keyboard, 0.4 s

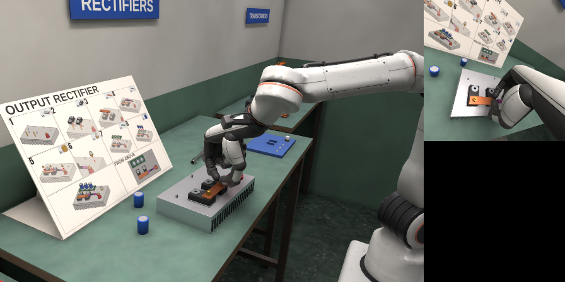R 45 402 769, -1 100 0, -57 0 82, 0, tips 22 53 155, 26 79 158, 9 62 98, -14 58 88, -30 57 79. Base. Camera 476, 2 36 93, 100 -6 0

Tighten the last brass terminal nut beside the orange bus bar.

> e1 thumb 1 3 -1 index 1 -3 -1 middle 0 0 -2 ring 0 1 -2 little -1 0 -2
